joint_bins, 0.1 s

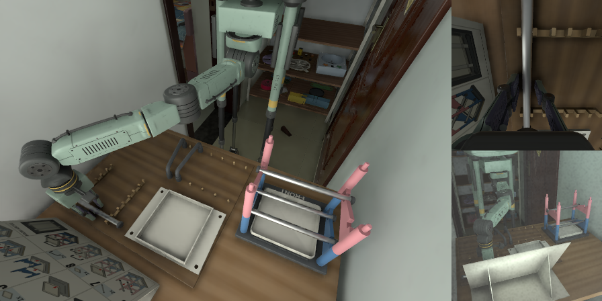R joints 7 94 98 35 -98 -88 55, 875 -285 32, 0 0 -100, -99 11 0, 30. Torso joints 607. Base. Camera 1006 213 643, -62 -23 -75, -34 94 0

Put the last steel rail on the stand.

128 128 128 128 128 128 128 1 128 128 128 128
